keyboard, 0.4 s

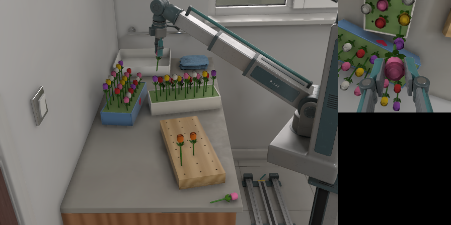R -71 646 1738, -7 99 8, 35 10 -93, 25. Base. Camera 983, -2 49 87, 100 3 0

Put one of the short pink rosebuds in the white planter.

> a28 f39 w69 k3 e18 l3 x3
